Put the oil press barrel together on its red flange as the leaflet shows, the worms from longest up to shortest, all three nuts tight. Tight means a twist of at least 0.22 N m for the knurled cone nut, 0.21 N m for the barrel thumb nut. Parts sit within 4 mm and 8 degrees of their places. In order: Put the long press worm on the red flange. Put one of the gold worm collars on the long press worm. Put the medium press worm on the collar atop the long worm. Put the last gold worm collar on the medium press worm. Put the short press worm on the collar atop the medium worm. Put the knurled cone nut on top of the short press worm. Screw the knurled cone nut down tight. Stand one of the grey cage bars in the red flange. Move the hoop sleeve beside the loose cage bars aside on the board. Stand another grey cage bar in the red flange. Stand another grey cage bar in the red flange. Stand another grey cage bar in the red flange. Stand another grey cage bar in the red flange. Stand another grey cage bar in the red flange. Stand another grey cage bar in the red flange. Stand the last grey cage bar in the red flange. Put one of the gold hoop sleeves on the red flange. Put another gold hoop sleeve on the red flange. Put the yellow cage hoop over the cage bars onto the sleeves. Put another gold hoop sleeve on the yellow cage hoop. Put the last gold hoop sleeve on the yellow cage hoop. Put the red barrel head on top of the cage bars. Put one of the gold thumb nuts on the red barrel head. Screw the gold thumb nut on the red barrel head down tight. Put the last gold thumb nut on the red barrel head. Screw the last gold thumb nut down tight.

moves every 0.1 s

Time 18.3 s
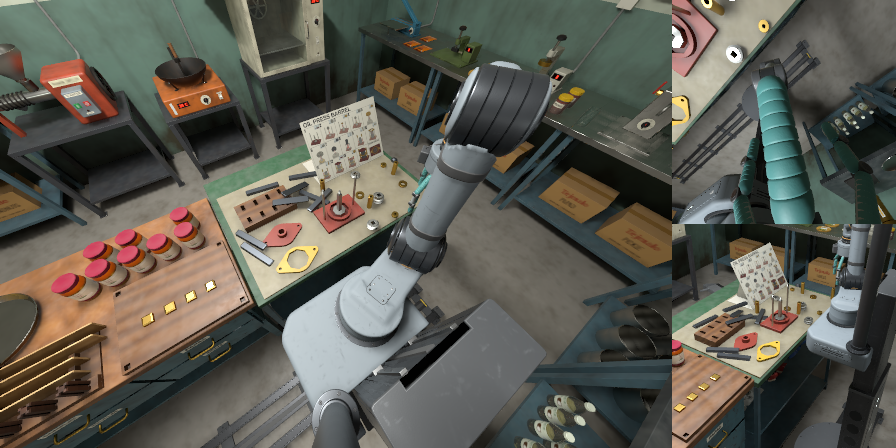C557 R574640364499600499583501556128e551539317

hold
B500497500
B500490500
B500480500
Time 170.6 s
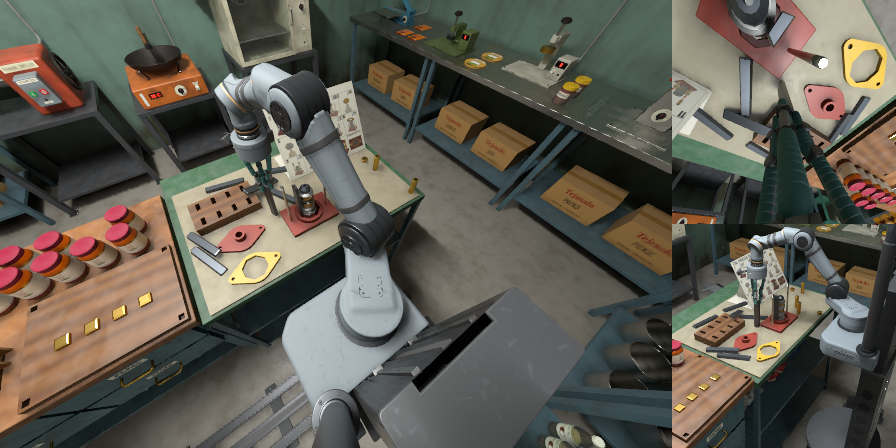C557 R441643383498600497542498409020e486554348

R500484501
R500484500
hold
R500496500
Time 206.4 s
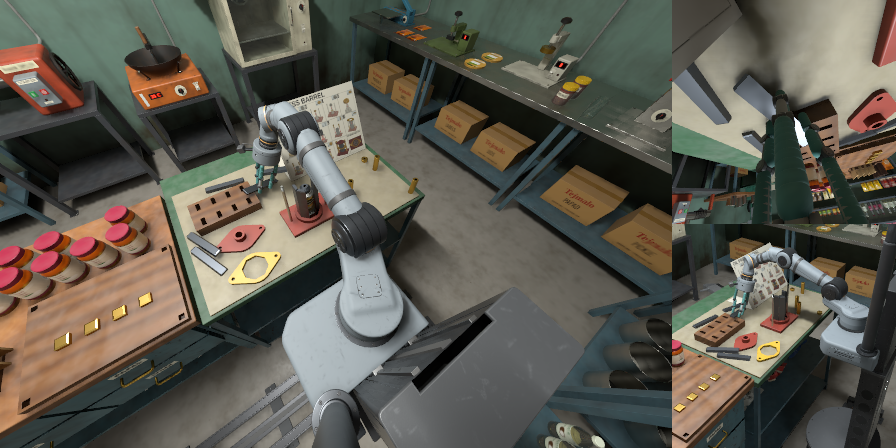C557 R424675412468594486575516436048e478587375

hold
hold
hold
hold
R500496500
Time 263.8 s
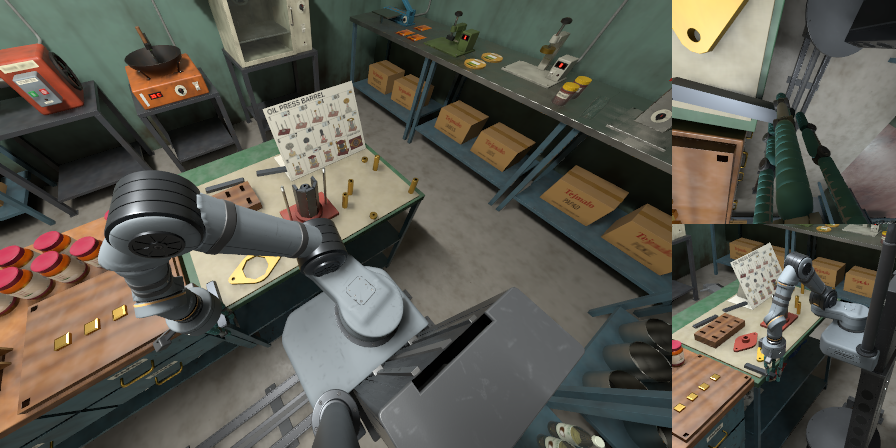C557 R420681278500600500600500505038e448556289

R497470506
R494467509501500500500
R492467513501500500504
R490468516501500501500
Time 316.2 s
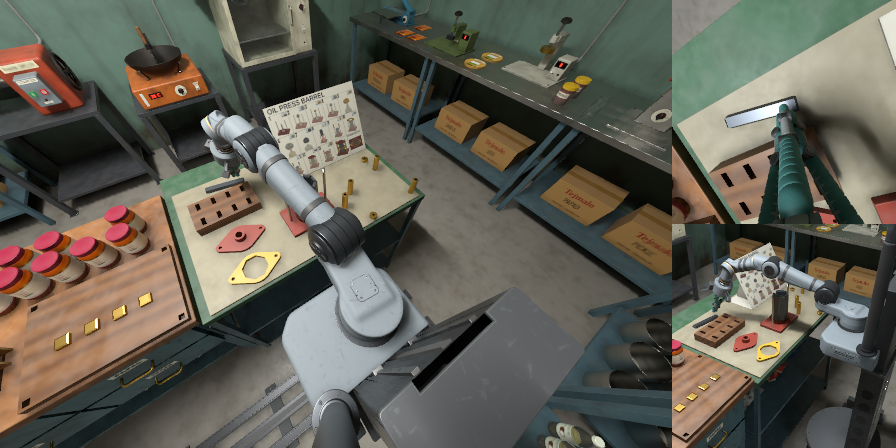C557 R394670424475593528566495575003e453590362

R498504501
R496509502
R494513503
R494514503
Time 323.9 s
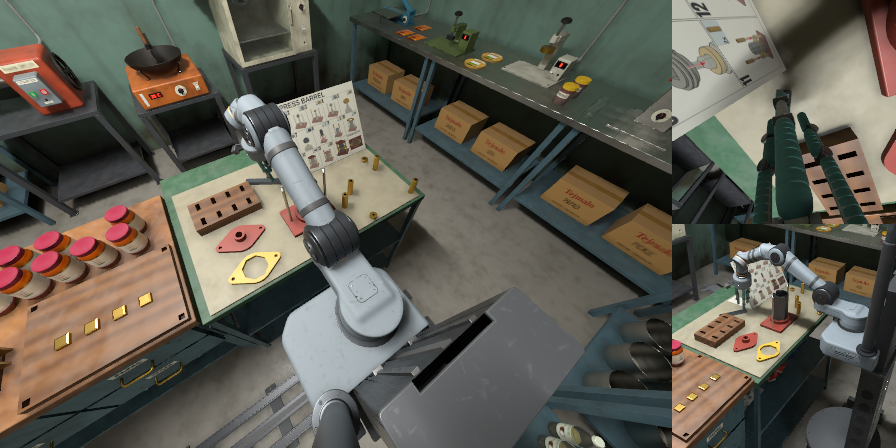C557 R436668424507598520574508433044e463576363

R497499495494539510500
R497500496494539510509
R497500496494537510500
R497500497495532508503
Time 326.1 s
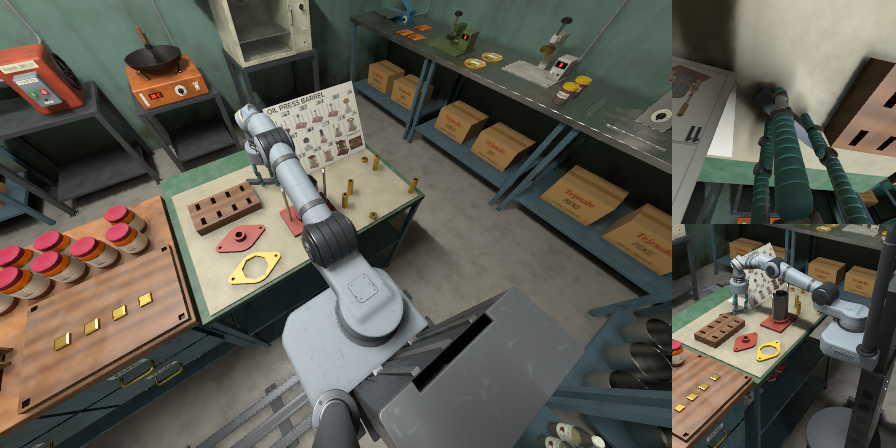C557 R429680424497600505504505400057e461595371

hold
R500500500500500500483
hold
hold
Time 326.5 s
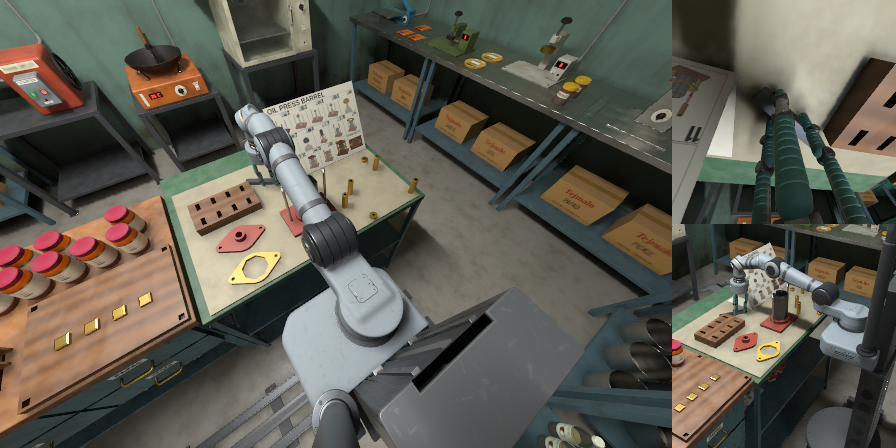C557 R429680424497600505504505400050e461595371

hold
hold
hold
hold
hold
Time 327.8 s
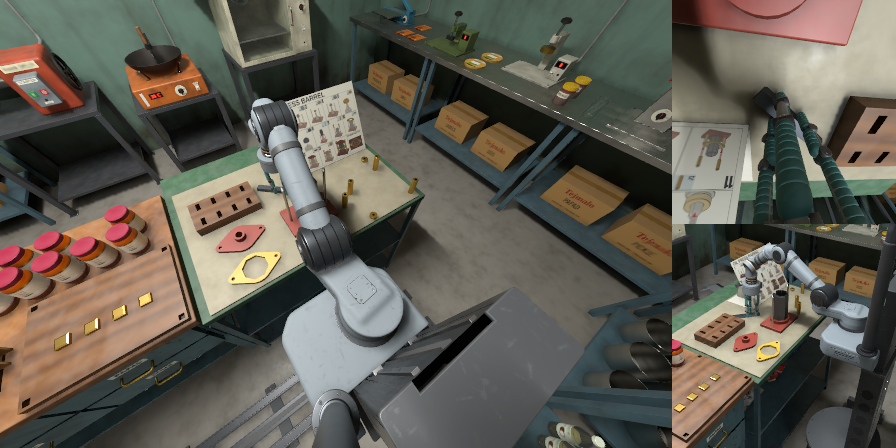C557 R445680410499600501490501401041e467575365

R532503486499482498500
R533503494498479498500
R535502503498475498500
R536503508499473499500
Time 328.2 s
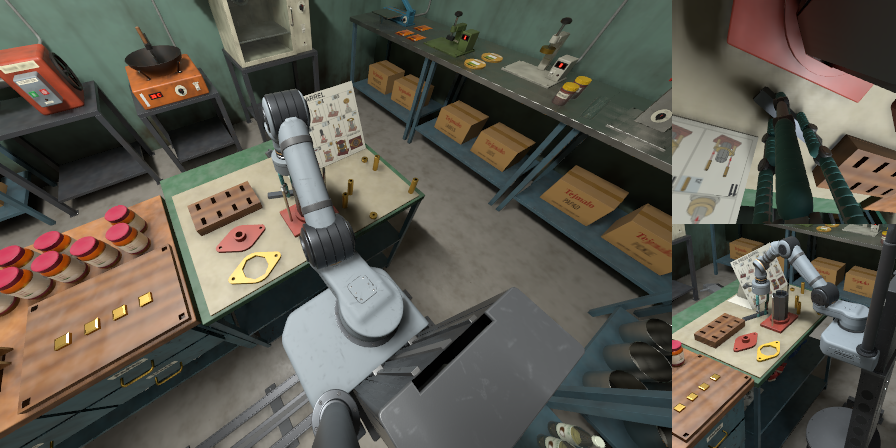C557 R458680409500600500523501403041e475569365

R534503513499479499500
R532503516499487499500
R532503520500494499500
R533503521500498499500
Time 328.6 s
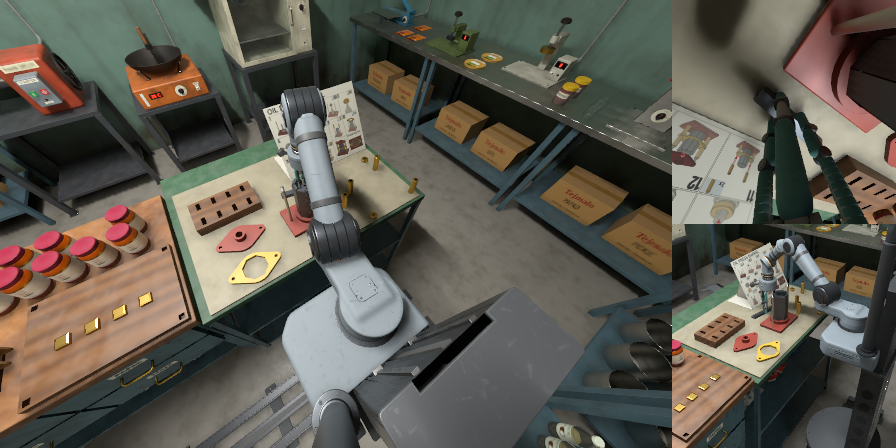C557 R471680415500600500539500408041e484569370

R533503522500499499500
R533503522500499499500
R532503522500498499500
R532503522
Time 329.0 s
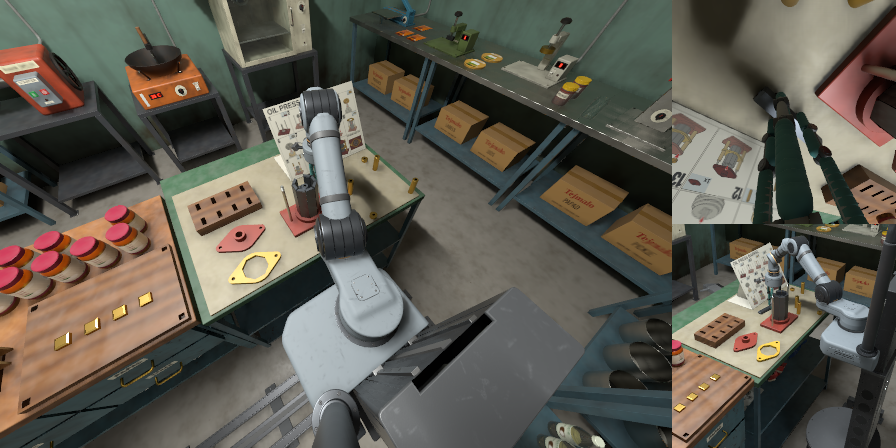C557 R484680424500600499541500409041e493573375

R533502522
R533502522
R533502519501502500500
R534502514501506500500
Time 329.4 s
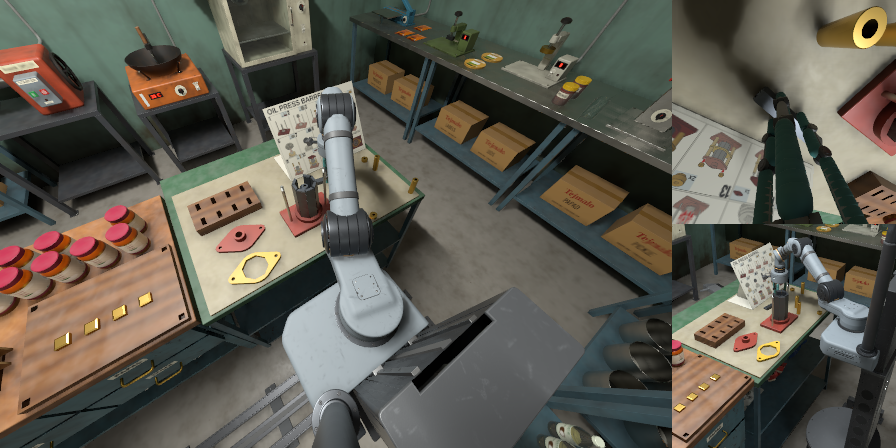C557 R495680431499600499540500408041e502577380

R536502505501514499500
R538502498500521499500
R538502494500524499500
R538502494500525499500
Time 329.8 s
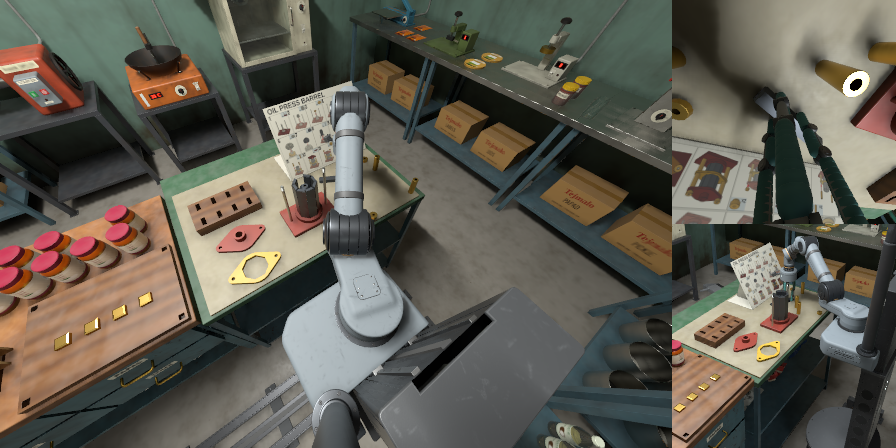C557 R512680431500600500510500401041e510576380

R537502493500526500500
R537502491500526500500
R534502485500526499500
R529503478499527499500
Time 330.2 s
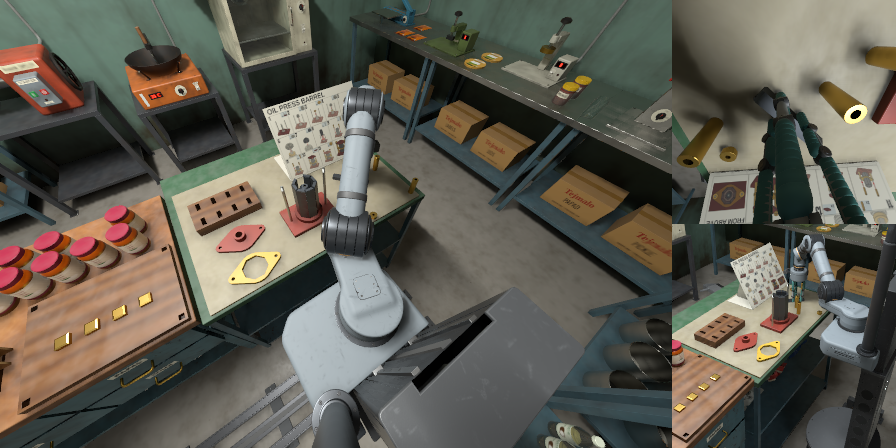C557 R526680426499600501472501404041e518573378

R525503473499527499500e514486489
R523503471499526500500e513486487
R524503470499526500500e512488487
R522502469499527500500
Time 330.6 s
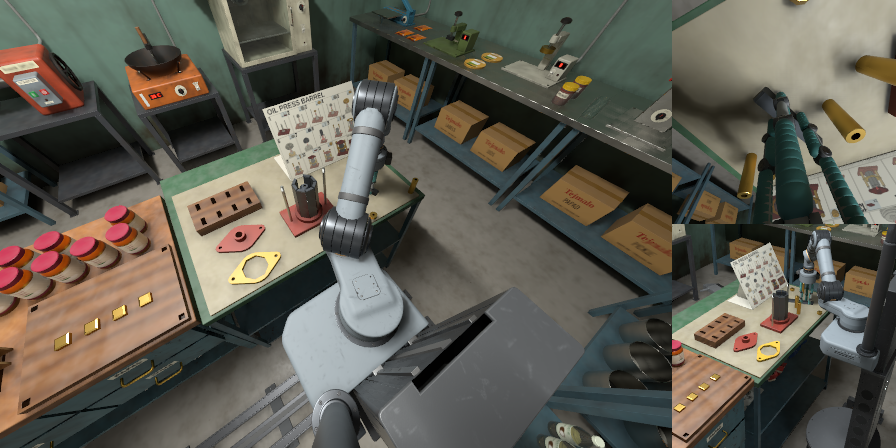C557 R536680414500600501437501422042e523567372

R522502470498524500500
R522503470498520500500
R521503470498513500500
R521503469498506500500
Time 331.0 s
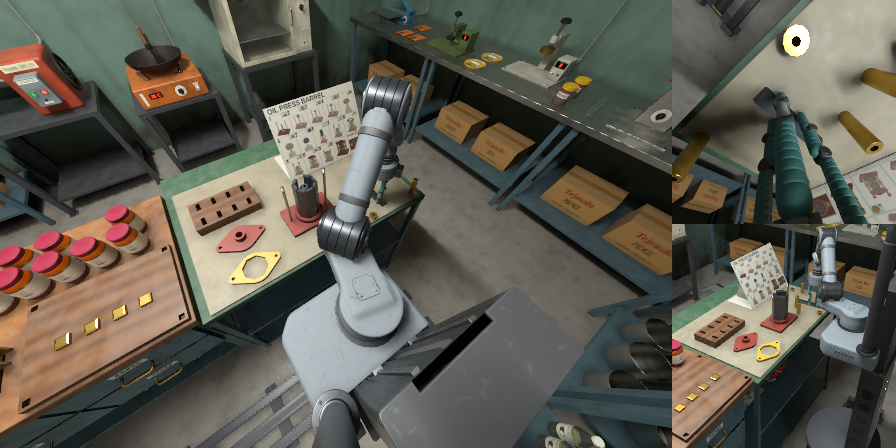C557 R543680403500600501421501439041e528562366

R521503468498503500500
R521503468499503500500
R521503468499503500500
R520503470498502500500
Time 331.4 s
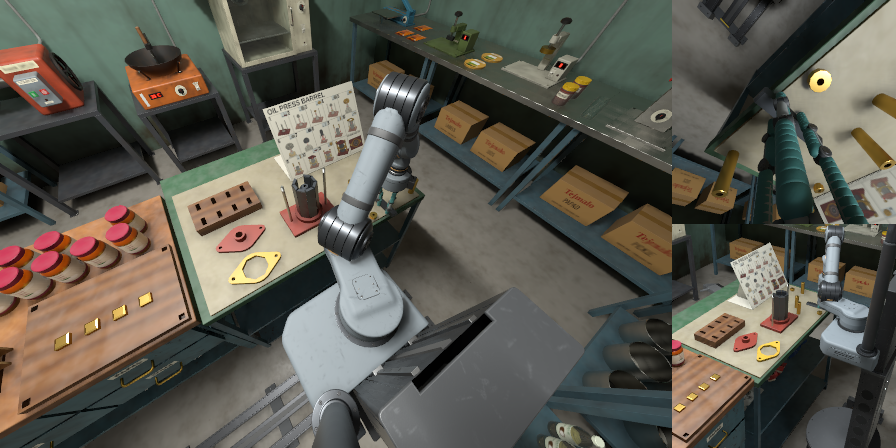C557 R553680389500600502418501443041e534558359

R517503476498502500500
R513503482
R507503489
R503503496
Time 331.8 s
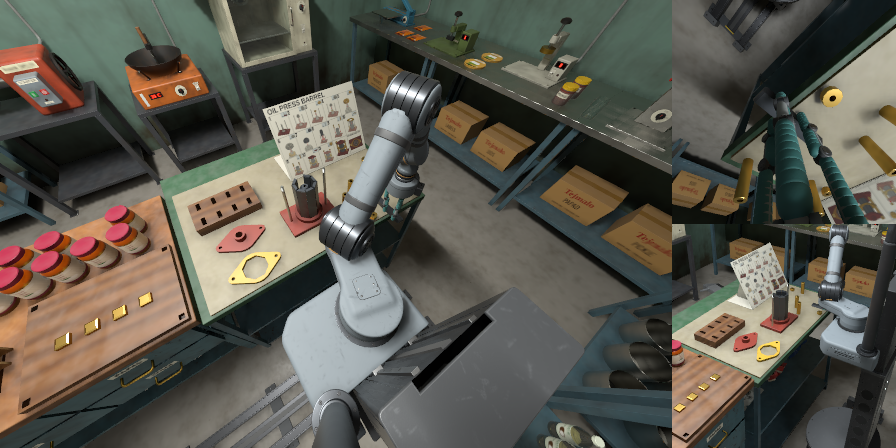C557 R557680383500600501417501444041e537557355

hold
hold
R501502499499501500514
R500501500
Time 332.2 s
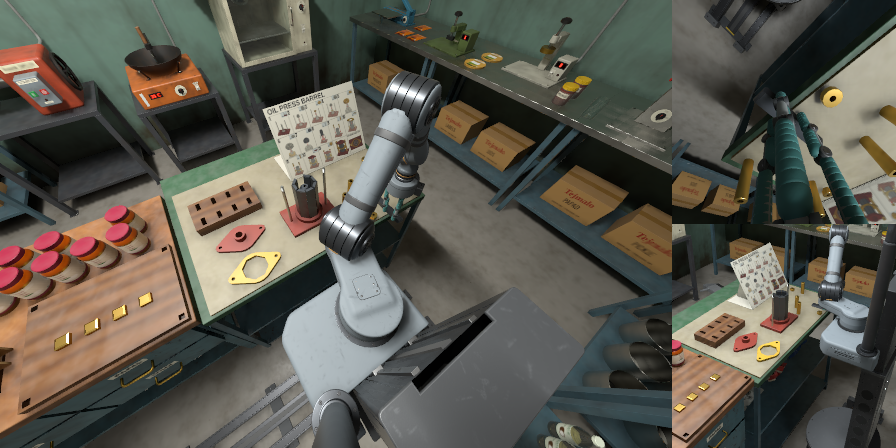C557 R557680383500600500417500445045e537557355

R499500500
R500497501
R501492500499500500500
R502487499
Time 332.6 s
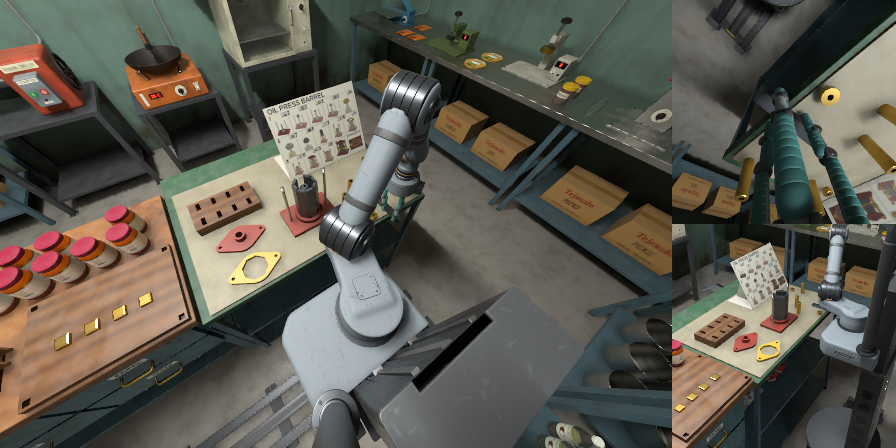C557 R557678383500600499417500445056e537556355

R504482497499497500500
R507481494499493500496
R511490490500482500500
R513501487500472500495
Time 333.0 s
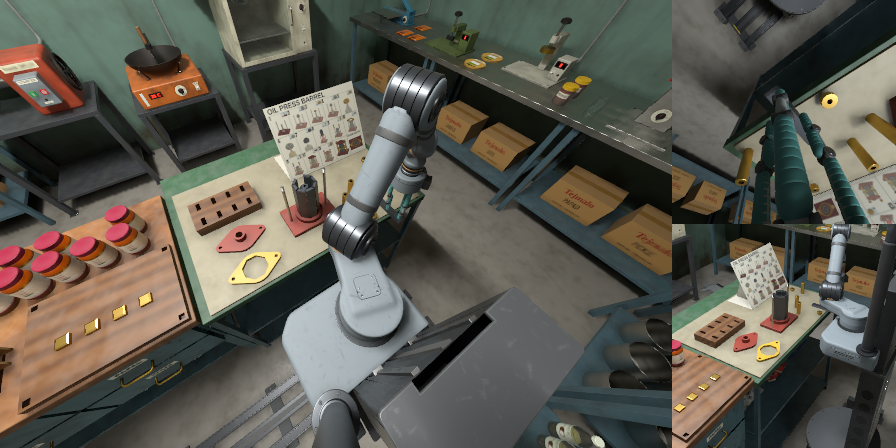C557 R561672379500600499429500430051e537552351

R512506487499470500500
R510506489499474500500
R507506492500484500500
R505506494500493500500
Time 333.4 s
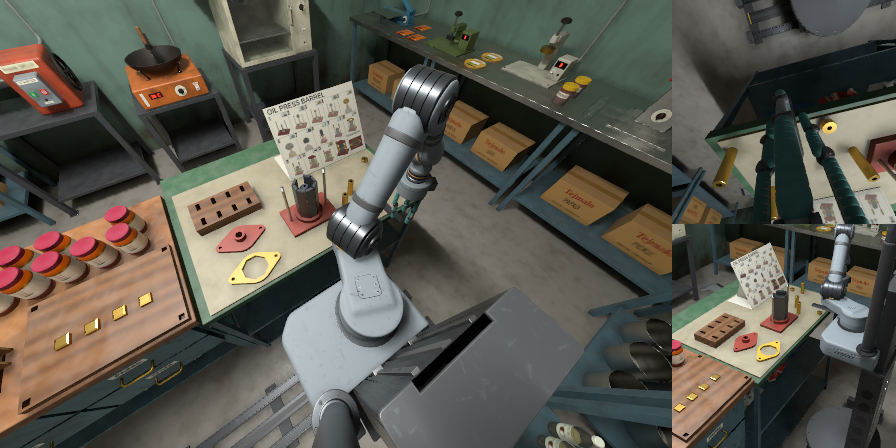C557 R564674376500600499454499411049e541552350

R503504496
R501502499
hold
R500500500
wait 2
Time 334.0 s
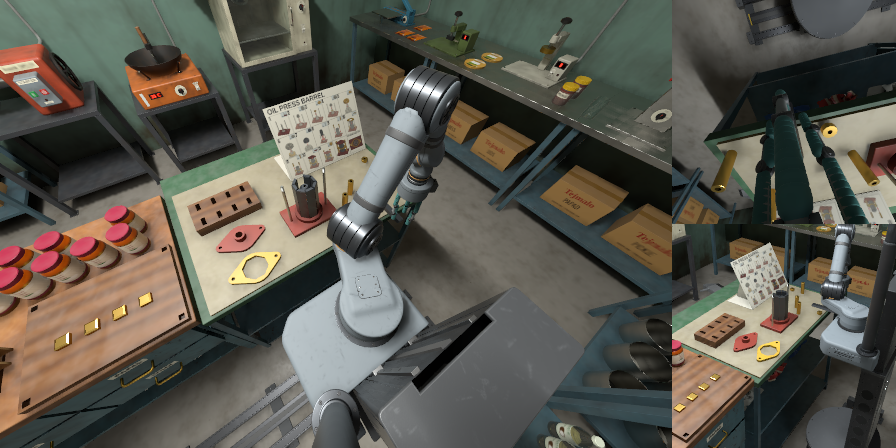C557 R565675374500600499455499411049e542553350

R499506501501499500500
R498512502
R499514502
R499514502
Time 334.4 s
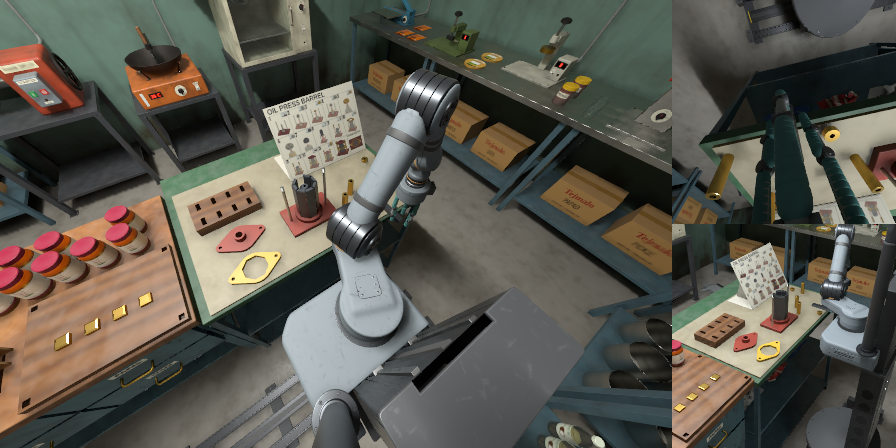C557 R565679375500600499456500410049e544555352

R500512501
R500509500
R500507500
R500505500
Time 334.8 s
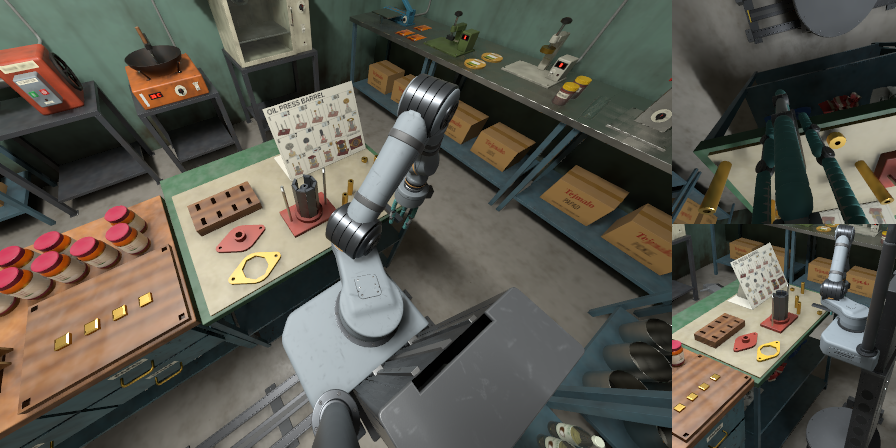C557 R564683375500600499456500410049e546558354

hold
R499501500
R499500500500500500480
R500500500
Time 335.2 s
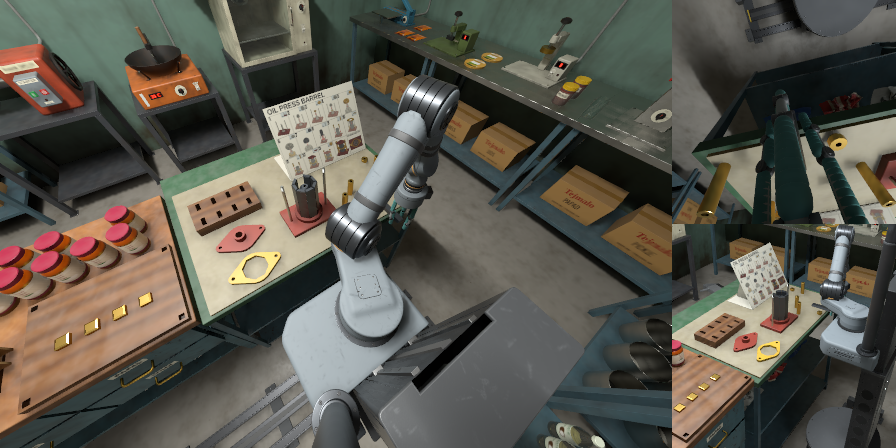C557 R564684375500600500456500410049e546558355

hold
hold
hold
hold
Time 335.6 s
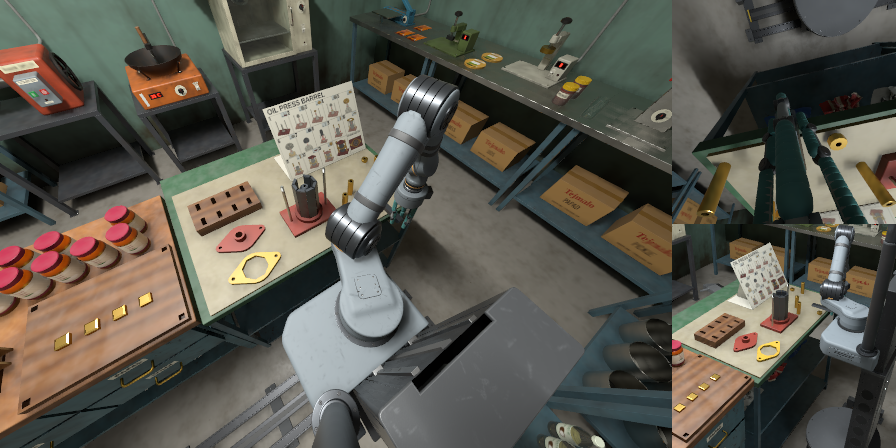C557 R564684375500600500456500410039e546558355

hold
hold
R500493499501499501500
R500485499
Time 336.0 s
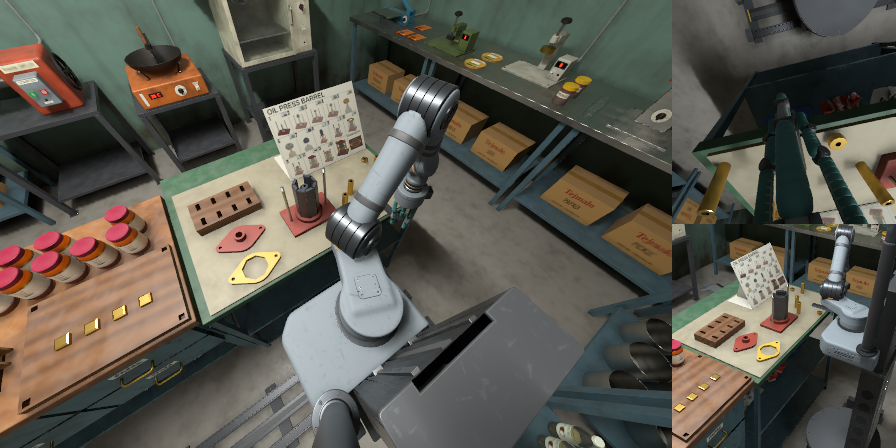C557 R564683375500600500456500410038e546557354

R498476502
R496470505501500501500
R494467509
R492467512501500501504
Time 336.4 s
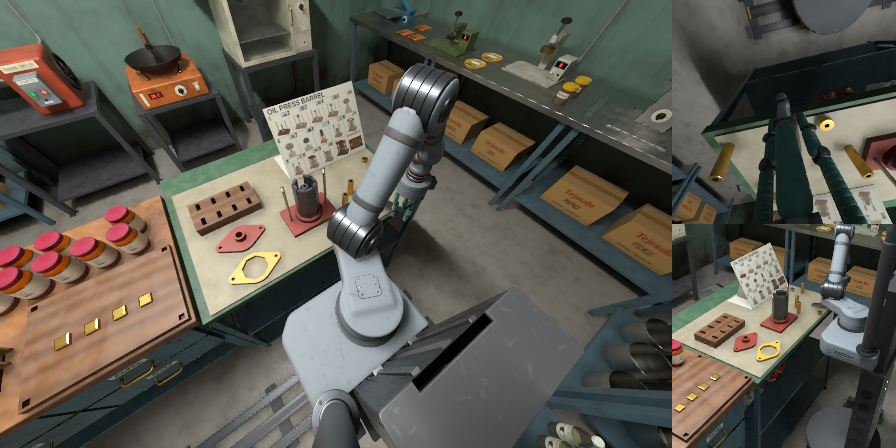C557 R563672377499600501457500410038e540551349

R490469515
R488471518501501501505
R486474521
R485476523
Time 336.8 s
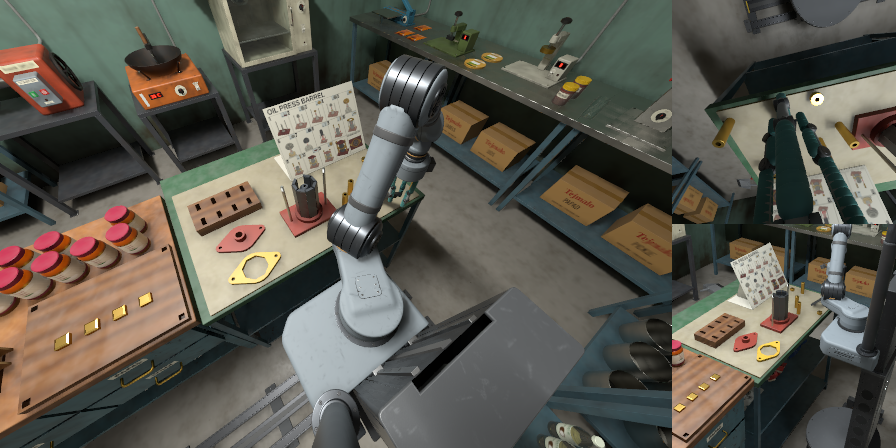C557 R558659385498600501456501410039e533547346

R484481525502500501500
R484485525
R487490519
R491493513
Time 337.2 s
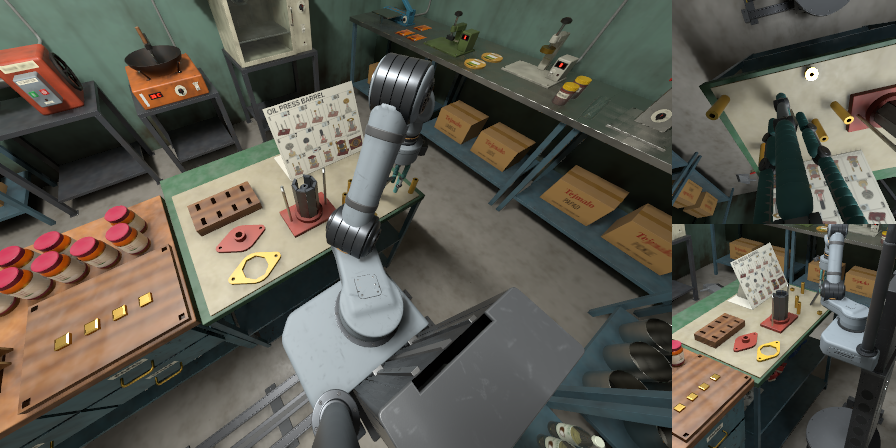C557 R551652394498600502456501410039e529547348

R495497507
hold
hold
hold
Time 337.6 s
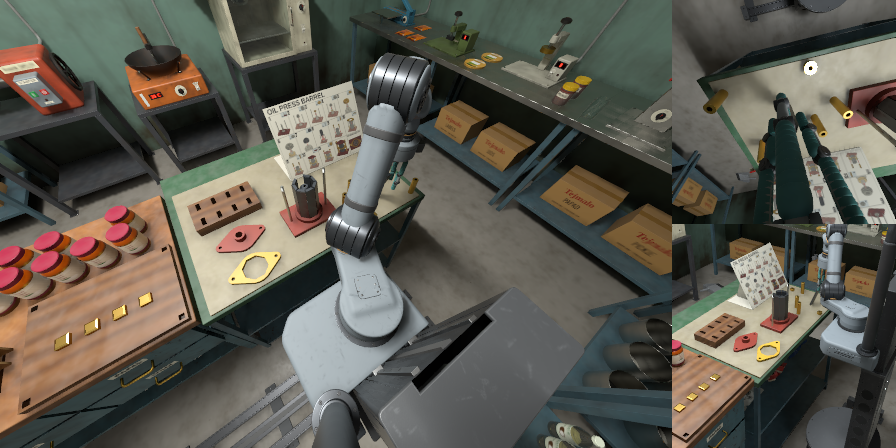C557 R550651396497600503456502410039e528547348

hold
R500501500500500500514
R500501501500500500509
hold
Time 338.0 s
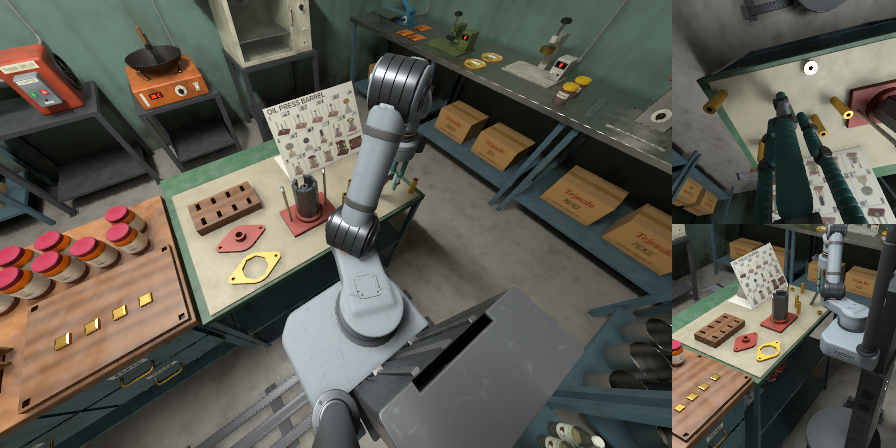C557 R550651396497600503456502410042e528547349

hold
R500500500
hold
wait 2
R495498506
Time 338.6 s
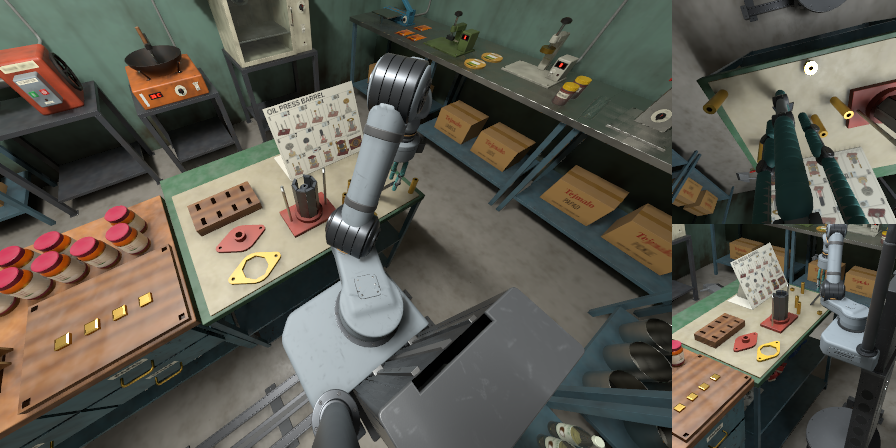C557 R550651396497600503456502410048e528547349

R491497512500500500497
R488497516
R488496518
R488494518
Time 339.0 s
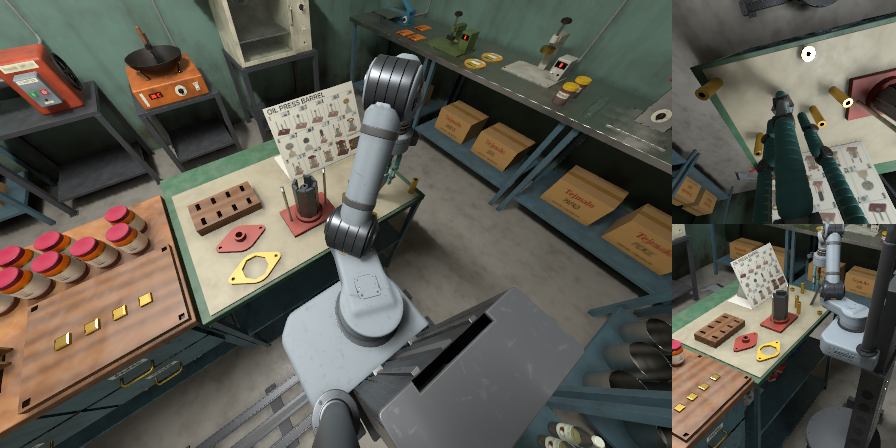C557 R545649403498600503456501410045e527549352

R489492516501500500497
R490489514
R491487512500500500500
R494490510
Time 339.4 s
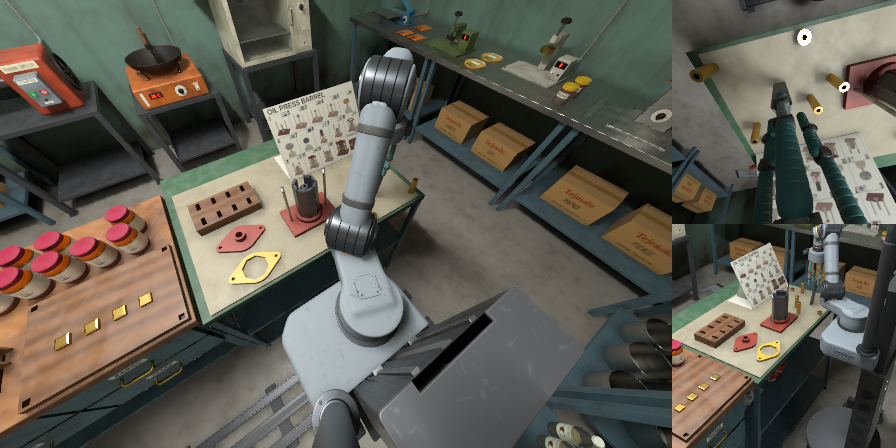C557 R541644409498600503456502410042e525550354

R496495508
R496498506500501500500
R497499505500502500500
R499500503501507500500
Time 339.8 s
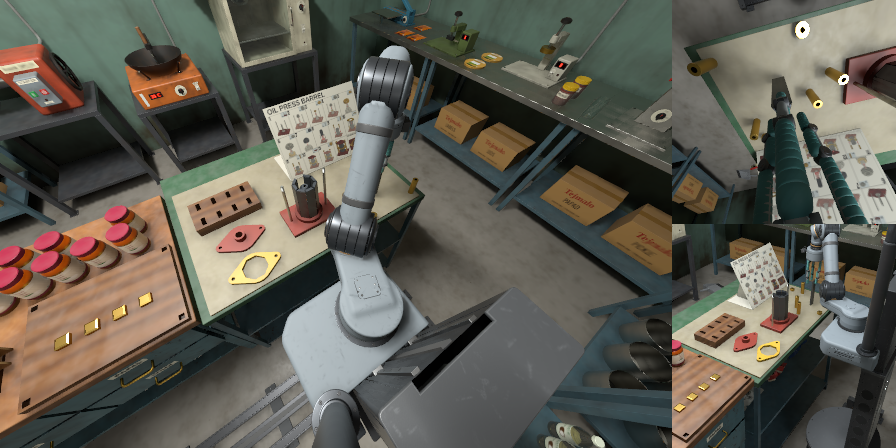C557 R539644411498600502454501411042e524551356

R502501501500514500500
R504500500500521501500
R505500500500527501497
R505500499500530501500
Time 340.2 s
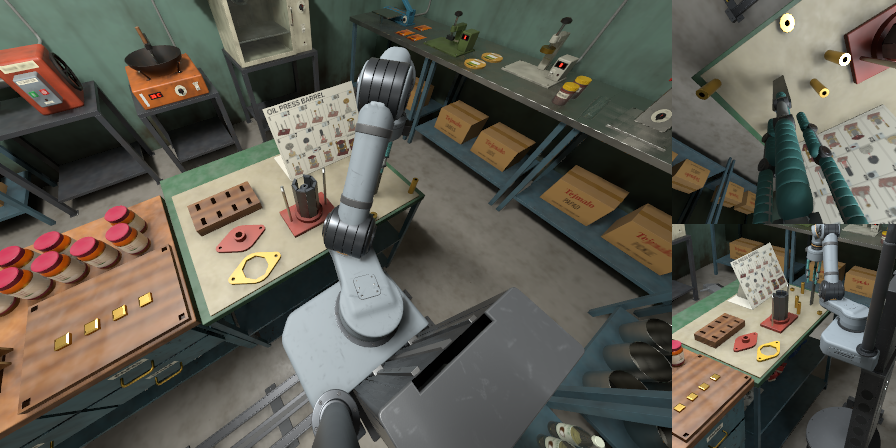C557 R541644411498600503427501432039e524551356

R505500498500531501495
R504500497499532501500
R504500497499531501500
R503500497500527501500
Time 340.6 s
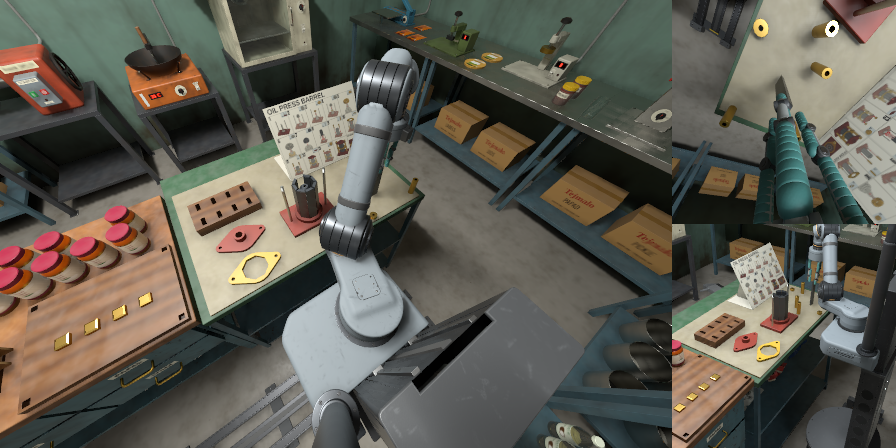C557 R543644410498600503404499473036e524552356

R502500496500522501495
R501500496500515500500
R499501496499509500493
R497500495499504500500
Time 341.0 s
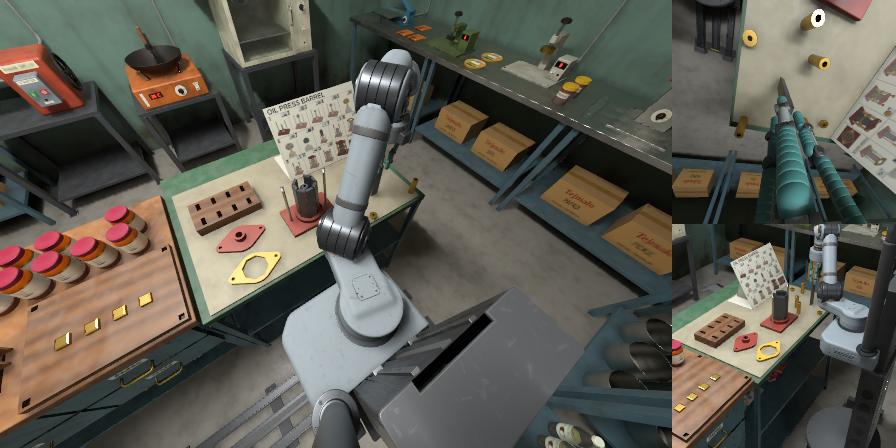C557 R543644408498600503400498493026e523552355

R497500494500501500481
R498500496
hold
hold
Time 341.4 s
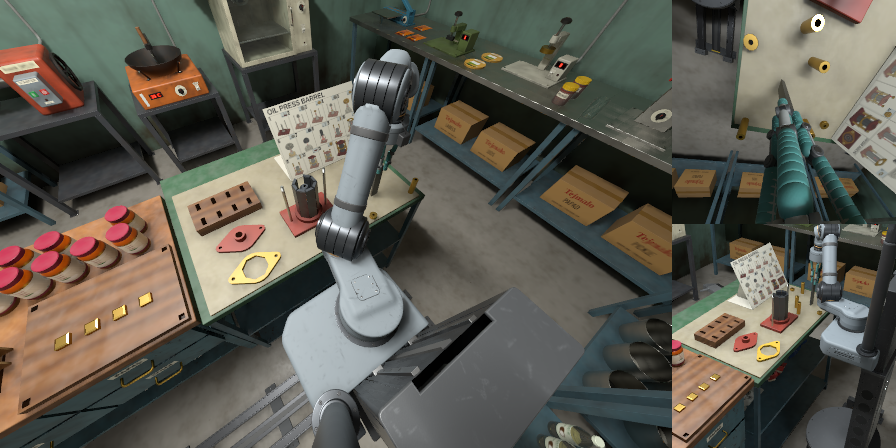C557 R542644407498600503400498493021e522551353

hold
R499500500
hold
hold
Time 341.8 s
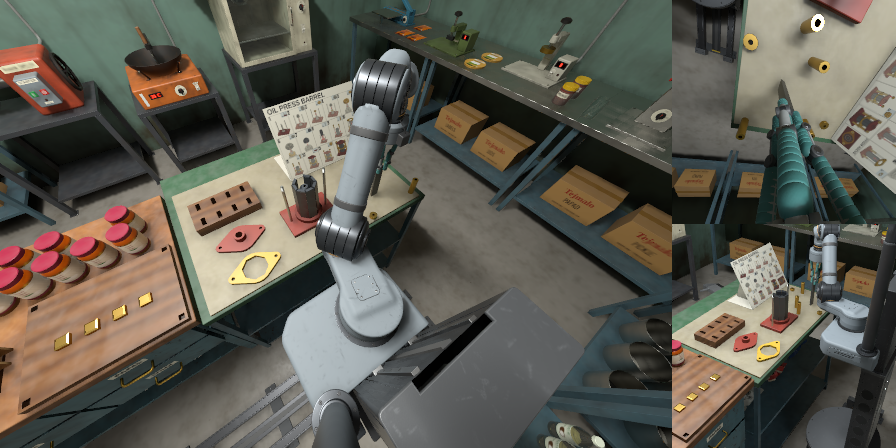C557 R542644407498600503400498493020e522551353

hold
R500493500
R500487499
R501484500
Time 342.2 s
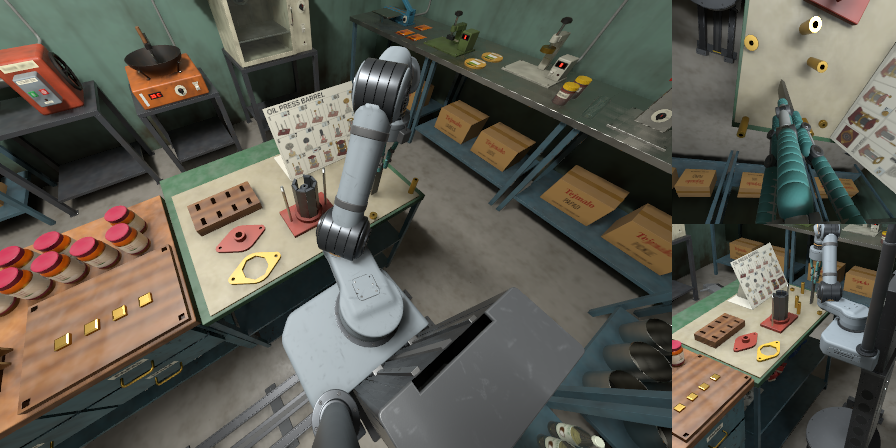C557 R542642407498600503400498493020e522550352

R501484499
R500490500
R500496500
hold
hold
